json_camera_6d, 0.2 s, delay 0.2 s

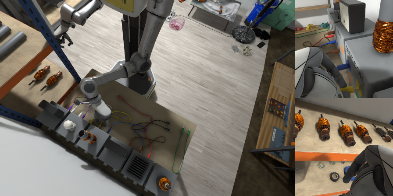R -578 -369 1061, 1 56 83, -89 38 -24, 13, tips 16 30 122, 18 72 124, 7 47 80, -11 44 71. L -262 149 836, -30 73 61, -89 -45 11, 0, tips 18 -40 122, 19 -62 124, 7 -49 67, -11 -47 60. Base. Camera 1720, 8 -39 -92
{"right": {"position": [-0.578, -0.369, 1.061], "rotation": [0.447, 0.739, -0.504, -0.895, 0.376, -0.241], "gripper": 0.013, "thumb": [0.016, 0.030, 0.122], "index": [0.018, 0.072, 0.124], "middle": [0.007, 0.047, 0.080], "ring": [-0.011, 0.044, 0.071]}, "left": {"position": [-0.262, 0.149, 0.836], "rotation": [-0.354, 0.513, -0.782, -0.887, -0.448, 0.108], "gripper": 0.000, "thumb": [0.018, -0.040, 0.122], "index": [0.019, -0.062, 0.124], "middle": [0.007, -0.049, 0.067], "ring": [-0.011, -0.047, 0.060]}, "base": [0.000, 0.000, 0.000]}

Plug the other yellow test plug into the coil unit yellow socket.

{"right": {"position": [-0.578, -0.369, 1.061], "rotation": [0.447, 0.739, -0.504, -0.895, 0.376, -0.242], "gripper": 0.014, "thumb": [0.017, 0.029, 0.122], "index": [0.018, 0.072, 0.124], "middle": [0.007, 0.047, 0.079], "ring": [-0.011, 0.044, 0.070]}, "left": {"position": [-0.263, 0.152, 0.834], "rotation": [-0.354, 0.513, -0.782, -0.887, -0.448, 0.108], "gripper": 0.000, "thumb": [0.019, -0.052, 0.117], "index": [0.021, -0.050, 0.118], "middle": [0.007, -0.049, 0.068], "ring": [-0.011, -0.047, 0.061]}, "base": [0.000, 0.000, 0.000]}
